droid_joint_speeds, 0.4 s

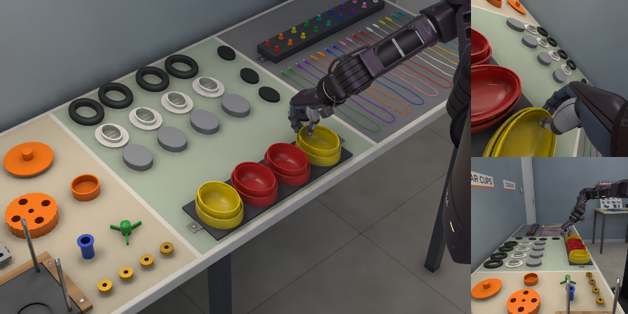R joints 99 102 -126 128 32 -58 82, 344 -416 40, 0 0 -100, 83 -55 0, 11, tips 12 27 104, 19 51 106, 5 50 104, -9 35 48, -18 34 44. Torso joints 629. Base. Camera 372 806 1061, 7 -74 -67, -100 -9 -1

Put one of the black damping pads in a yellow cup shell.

[0.02, 0.05, 0.12, 0.03, 0.12, -0.06, -0.12, 0.80, 0.000, 0.004, 0.000, 0.002, -0.006, -0.002, 0.000, 0.000, 0.000, 0.000, -0.001, 0.010, 0.001, -0.002, 0.003, 0.000, 0.000, 0.000, 0.000]
